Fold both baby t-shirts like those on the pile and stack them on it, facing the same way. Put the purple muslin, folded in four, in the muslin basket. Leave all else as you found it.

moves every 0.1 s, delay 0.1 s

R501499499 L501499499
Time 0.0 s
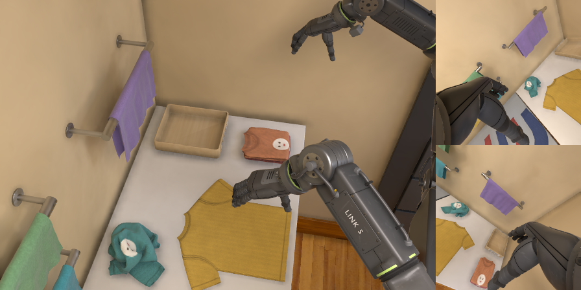C548 R566684490500600500405500532080t513490603i518589604m503590605r489590602l476588586e651679470 L529693381500600500595500468080t513510603i518411604m503410605r489410602l476412586e588674312

B502496502
L501500499 B507487506
B514475512
B521464517
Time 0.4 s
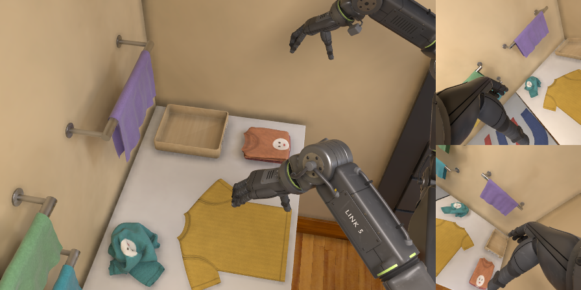C548 R563683493500600501405500530080t513490603i518589604m503590605r489590602l476588586e648679477 L528693383500600501595500470080t513510603i518411604m503410605r489410602l476412586e588674317

R500503508 B526455521
B529450523
B531448524
B530450524
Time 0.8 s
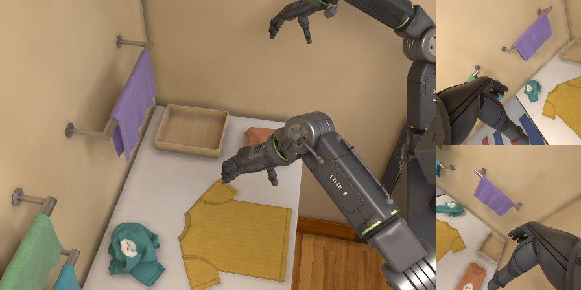C548 R549685513500600500403500523080t513490603i518589604m503590605r489590602l476588586e635679500 L521693401500600500597500477080t513510603i518411604m503410605r489410602l476412586e587674337

B526456521
B521464517
B515474512
B507486507
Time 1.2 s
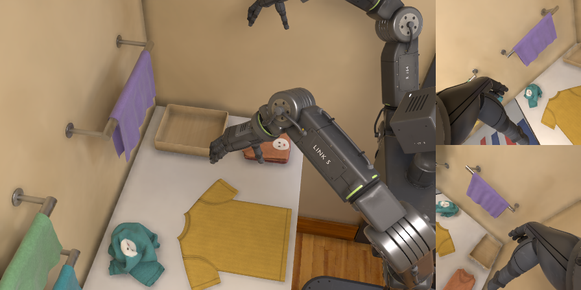C548 R538685526500600500402500518080t513490603i518589604m503590605r489590602l476588586e625679517 L516693412500600500598500482080t513510603i518411604m503410605r489410602l476412586e585674351

hold
hold
hold
hold
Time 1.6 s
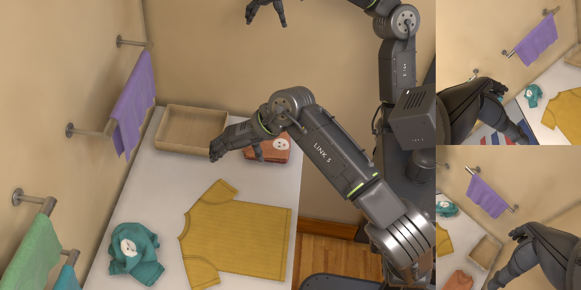C548 R538684524500600500402500518080t513490603i518589604m503590605r489590602l476588586e625679518 L517693410500600500598500482080t513510603i518411604m503410605r489410602l476412586e585674352

hold
hold
L502499499
hold
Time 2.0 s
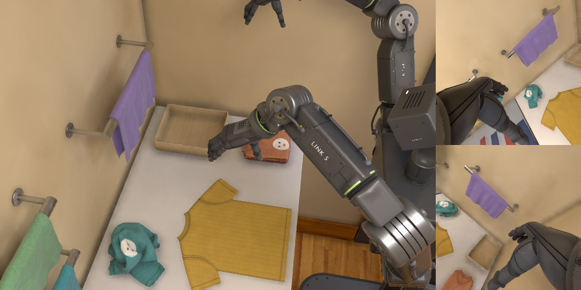C548 R537685526500600500402500518080t513490603i518589604m503590605r489590602l476588586e624679518 L516693412500600500598500482080t513510603i518411604m503410605r489410602l476412586e585674352

hold
hold
hold
hold
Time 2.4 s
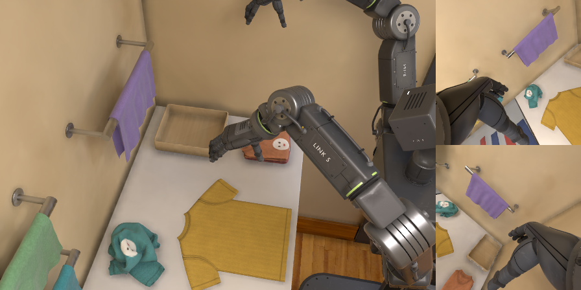C548 R538684525500600500402500518080t513490603i518589604m503590605r489590602l476588586e624679518 L516693412500600500598500482080t513510603i518411604m503410605r489410602l476412586e585674352

B500502500
B500511500
B500526499
B500537499
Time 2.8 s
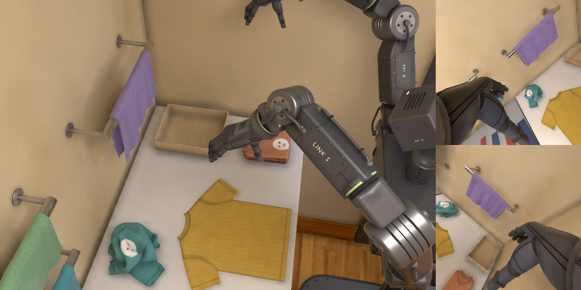C548 R537685523500600499402500518080t513490603i518589604m503590605r489590602l476588586e624679512 L516693409500600499598500482080t513510603i518411604m503410605r489410602l476412586e584674347

B500539499
B500531499
B500516499
hold
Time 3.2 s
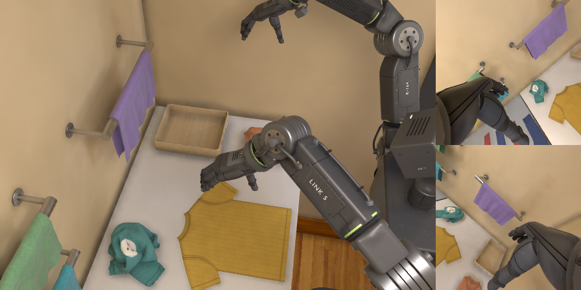C548 R534683504500600501402500518080t513490603i518589604m503590605r489590602l476588586e622679500 L512693391501600501598500482080t513510603i518411604m503410605r489410602l476412586e581674335

hold
hold
hold
hold
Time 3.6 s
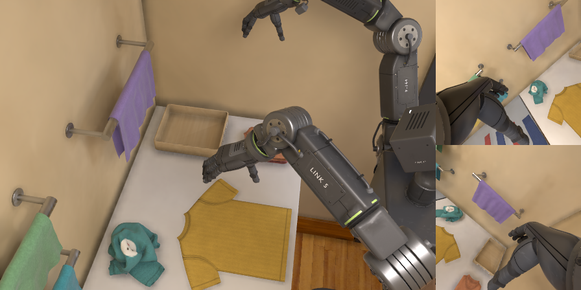C548 R535685510500600499402500518080t513490603i518589604m503590605r489590602l476588586e622679500 L513693396500600499598500482080t513510603i518411604m503410605r489410602l476412586e581674335

hold
hold
hold
hold
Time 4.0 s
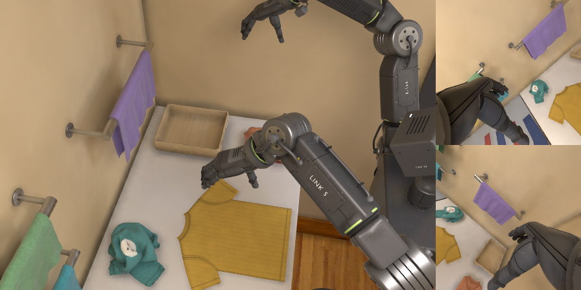C548 R535684508500600500402500518080t513490603i518589604m503590605r489590602l476588586e622679500 L513693395500600500598500482080t513510603i518411604m503410605r489410602l476412586e581674335

hold
hold
hold
R504500502500502500500
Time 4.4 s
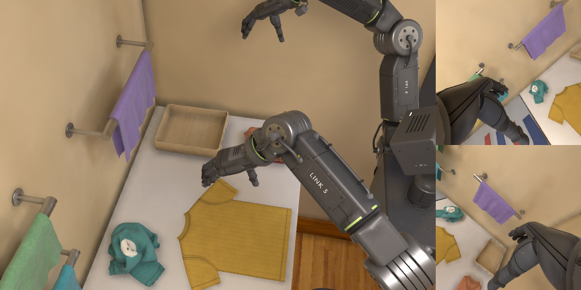C548 R535684508500600500402500518080t513490603i518589604m503590605r489590602l476588586e622679500 L513693395500600500598500482080t513510603i518411604m503410605r489410602l476412586e581674335

R511502514498505501500
R522506529495511502500
R534513545491518504500
R545524556487524505500
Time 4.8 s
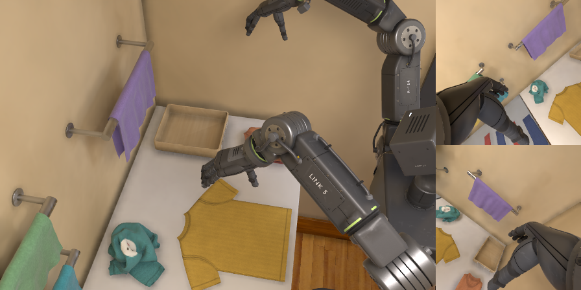C548 R541687517498600495405499530080t513490603i518589604m503590605r489590602l476588586e628682505 L513693395500600500598500482080t513510603i518411604m503410605r489410602l476412586e581674335

R550538562483527505500
R548555560479528504500
R539571549475526504500
R523586531474521503500e533573541
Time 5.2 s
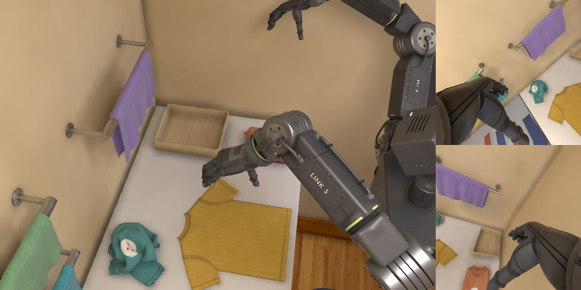C548 R557704537486595473419505559080t513490603i518589604m503590605r489590602l476588586e645697518 L513693395500600500598500482080t513510603i518411604m503410605r489410602l476412586e581674335

R502602508479507500500e514583542
R480617484493484496500e492587539
R464624459507460494500e470585533
R455616436517445497500e456579524
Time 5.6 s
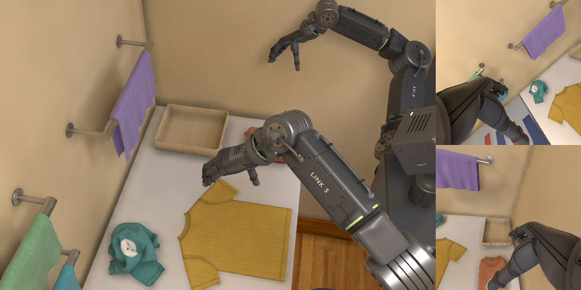C548 R553743536493591459414515549080t513490603i518589604m503590605r489590602l476588586e646727532 L513693395500600500598500482080t513510603i518411604m503410605r489410602l476412586e581674335

R455599418520440501500e447571515 Le500500501
R459577408520440506500e446562507
R466556406519444510500e446548500
R474538413516451512500e450538495
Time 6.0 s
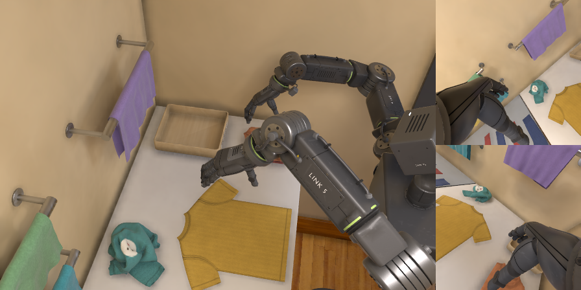C548 R539774507510598484402507482080t513490603i518589604m503590605r489590602l476588586e627749535 L513693395500600500598500482080t513510603i518411604m503410605r489410602l476412586e581674335

R483525427513460512500e459528493
R490515446509471510500e470519493
R495508467505482506500e483511496
R498502485502492503500
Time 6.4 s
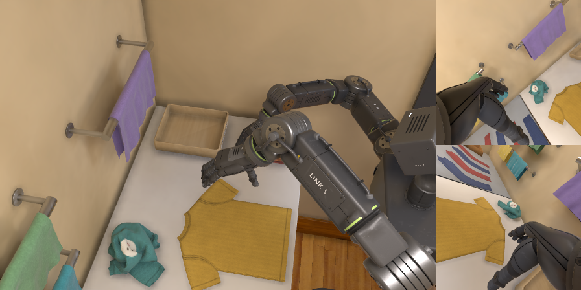C548 R534781486501600500416501445080t513490603i518589604m503590605r489590602l476588586e615757533 L513693395500600500598500482080t513510603i518411604m503410605r489410602l476412586e582674335

R500500495
hold
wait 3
R502499499
hold
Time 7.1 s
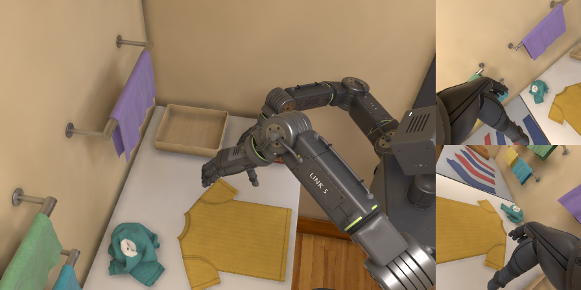C548 R533781485500600500417500444080t513490603i518589604m503590605r489590602l476588586e615757533 L513693395500600500598500482080t513510603i518411604m503410605r489410602l476412586e582674335

R502498499
hold
hold
hold
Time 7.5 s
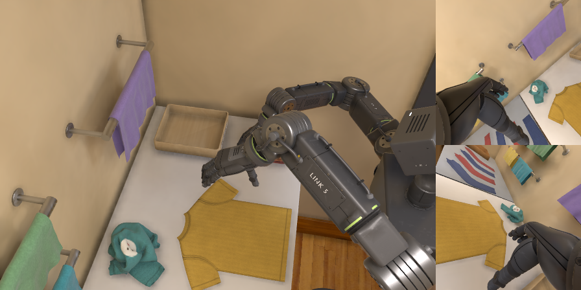C548 R534781485500600500417500444080t513490603i518589604m503590605r489590602l476588586e615757533 L513693395500600500598500482080t513510603i518411604m503410605r489410602l476412586e582674335

R499500499500499500500t500504501i500496501m500496500r500496500l500497502 L504507502500503500500t500497501i500504501m500504500r500504500l500503502
R497502500500497500500t500509501i500491501m500491500r500491500l500493504 L508514506500505500500t500491501i500509501m500509500r500510500l500507504
R496503500500496500500t500510501i500487501m500488500r500488500l500491504 L510521509500507500500t500488501i500513501m500512500r500512500l500509504
R495503500500496500500t500513500i500488500m500488500r500488500l501490504 L511523510500508500500t500488500i500512500m500512500r500512500l501510504e491508488
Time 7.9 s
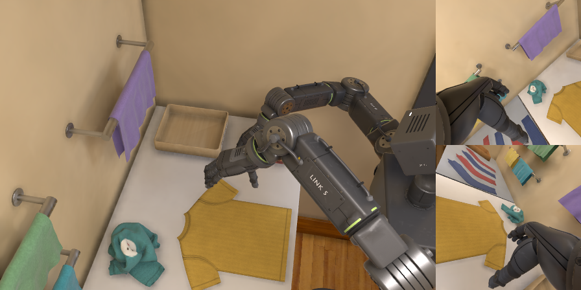C548 R533782485500600500419500441070t513498605i518579606m503581605r490581602l476581589e614758532 L515697397500600500597500477069t513502605i518421606m503419605r490419602l476419589e581675333

R495503501500496500500t500512500i500489500m500488500r500488500l501491502 L512525511500509500500t500489500i500511500m500512500r500512500l501509502e488510487
R495504501500496501500t500511500i500489500m500488500r500488500l500489501 L513526512501510500500t500489500i500511500m500512500r500512500l500511501e486512487
R494504501500495501500t500512500i500489500m500488500r500488500l500488500 L513528512501511500500t500487500i500511500m500512500r500512500l500513500e485512488
R494505501501495500500t500505500i500499500m500499500r500495500l500495500 L514529513501511500500t500489500i500511500m500512500r500511500l500511500e487511490
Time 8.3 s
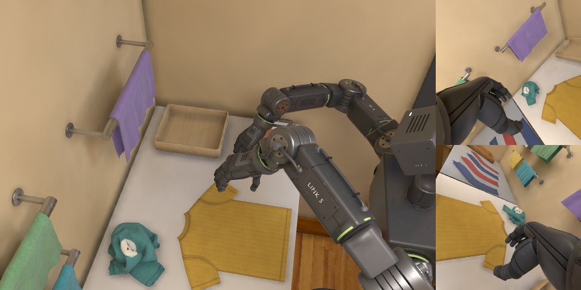C548 R530783486500600499422500437041t513512605i518565606m503566605r490566602l477567591e612759532 L519706402500600500594500466040t513488605i518435606m503434605r490434602l477433592e577679328

R494505501501495500500t501516497i500494499m500497499r500496500l500496500 L515531515500512500500t500491500i500506500m500505500r500505500l500506500e486511493
R494506501500494500500t500501500i500497500m500497500 L515532516500512500500t500497500i500504500m500504500r500504500l500503500e482513494
R493506501500494501500t500504499i500495499m500497499 L516533517500512500500t500500499m500501500
R493507501500494500500t501514497i500490498m500494499 L516535517500513499500t500495499i500505499m500503500
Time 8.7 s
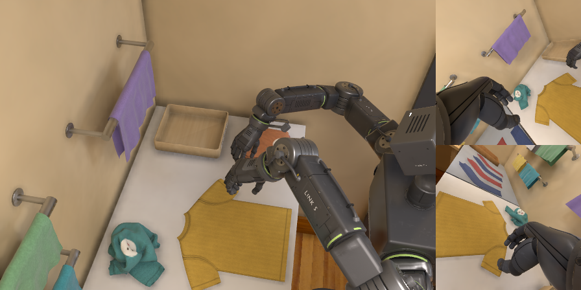C548 R528785487500600500427500432029t513519604i518560605m503562605r490562602l477563591e610761531 L523718408499600500588500453026t513481605i518442606m503441605r490441602l477440591e572682326

R493508501500494500500t500498500i500501500m500499500 L516536517501513499500t500498500i500500499m500501500
R493508501500494500500m500500501 L517536518501514499500t500496500i500502500m500501500
R493509502501494501500 L517537519501514500500t500501501i500498501
R493509502501493501500e492501497 L518538520500514500500t500501500i500499500e487506509
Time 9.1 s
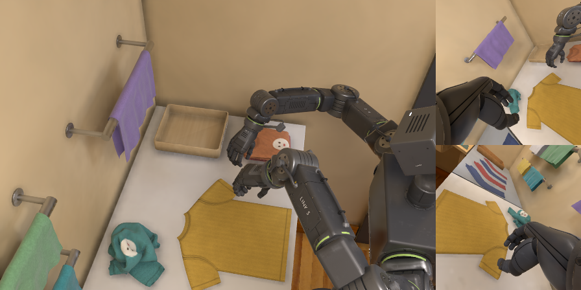C548 R525789487500600500432500427029t513519604i518561605m503561605r490562602l477563591e607763529 L529731414500600500579500439022t513477604i518444605m503443605r490442602l477440591e567686326

R493510501500493500500e491499498 L518538520500514500500e487505511
R493510501500493500500e491499497 L518539520500515500500e486505514
R493511502500493500500 L518539521501515500500e484507515
R492511502500493500500 L518540521501515499500e483507518
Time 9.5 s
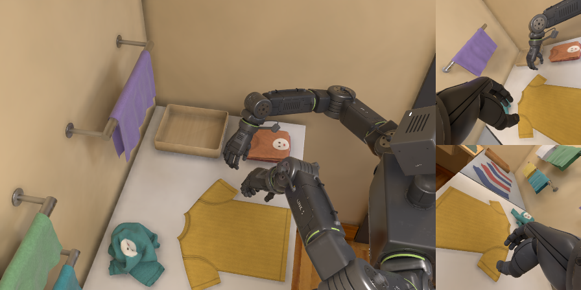C548 R522793488500600500439500421031t513518604i518561605m503561605r490562602l477563591e604763528 L535745422499600499567500426023t513479604i518443605m503443605r490442602l477440591e563687331

R492511502500493500500 L518540521501515499500
R493511501500493501500e490501496 L518540522500515500500
R493512501501493501500e490500496 L518540522500515500500
R493512501501493501500e490500496 L518540522500515500500
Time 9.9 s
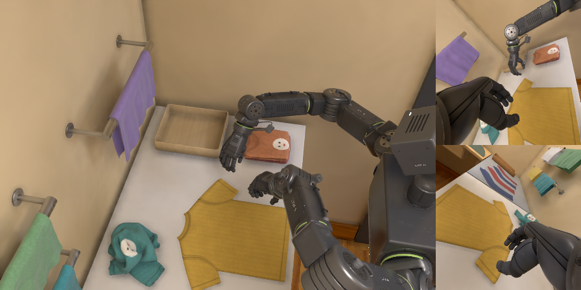C548 R519797489500600500446500416031t513518604i518561605m503561605r490562602l477563591e601764527 L541759430500600499552500415023t513479604i518443605m503443605r490442602l477440591e557690339

R493512501500493500500e489501495 L518540522501515500500
R493512501500493500500e489500495 L518539523501515500500
R493513501500494500500e489500495 L519538525501515500500
R494513502501494500500e489500495 L520538526501515500500
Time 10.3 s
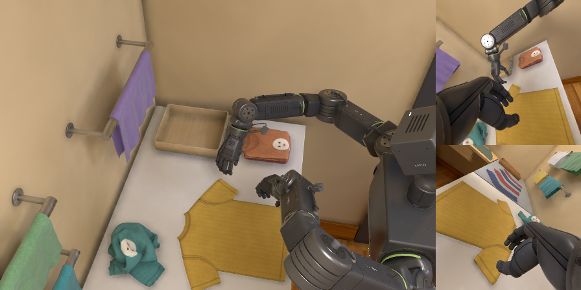C548 R516802490500600500453500412031t513518604i518561605m503561605r490562602l477563591e597764525 L547773439500600500535500406023t513479604i518443605m503443605r490442602l477440591e550694350

R494514501501493500500 L520537527501515500500e478531533
R494513501500493500500 L520536527500514500500e478536532
R494514501500493501500 L519535527501514500500
R494515501500494501500e489503493 L519535527501514500500
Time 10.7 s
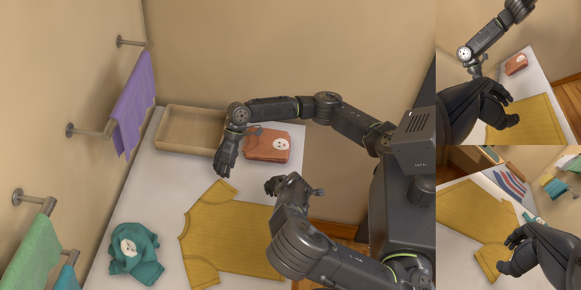C548 R514807491500600500461500408031t513518604i518561605m503561605r490562602l477563591e594765523 L554786449500600499518499402023t513479604i518443605m503443605r490442602l477440591e543705362

R495515501501494500500e489500493 L518534526501514501500e487537530
R495514501501494500500e488499493 L516534524500513501500e488539527
R495515500500494500500e488501493 L514533520500513501500e491536525
R495514500500494500500e488501492 L512533517501512500500e493535522
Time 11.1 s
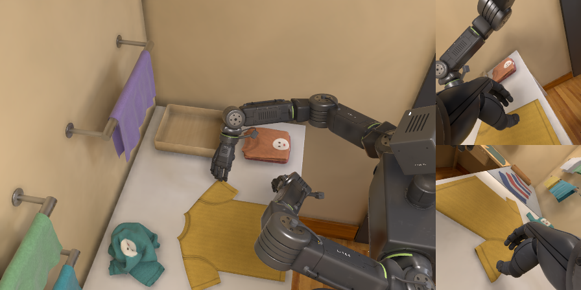C548 R512813491500600500468500405031t513518604i518561605m503561605r490562602l477563591e590765521 L560798458500600499501499400023t513479604i518443605m503443605r490442602l477440591e540717372

R495514500500494500500e488501492 L510532514501512500500e493537517
R496514501501495501500e489501492 L508532511501511500500e494540511
R496514501501495501500 L506531508501509500500e494543508
R496513500501495500500 L504531506500507500500e495543505
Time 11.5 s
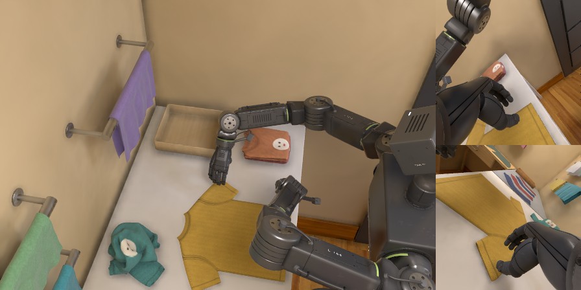C548 R510818492500600500475500403031t513518604i518561605m503561605r490562602l477563591e586766518 L562809463500600500488500401023t513479604i518443605m503443605r490442602l477440591e537730377

R497512500500496500500 L504530504500505501500e496541501
R497512500500496500500e489502491 L503529502500503501500e498541500
R498511500500496500500e490500492 L503527501501502501500e499539498
R498509500e490497493 L502525500501502500500e500531499
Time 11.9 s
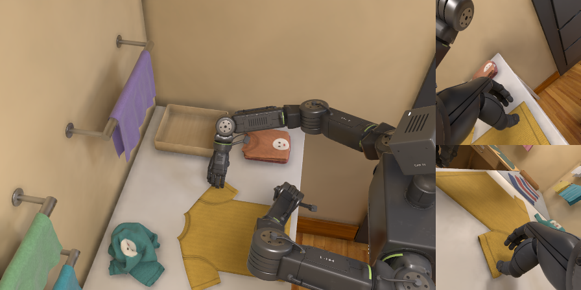C548 R508823492500600500480500402031t513518604i518561605m503561605r490562602l477563591e583767515 L563820464500600500483500402023t513479604i518443605m503443605r490442602l477440591e536745377

R499506499501498500500e493500494 L501517500
Re495501496
L501502499
hold
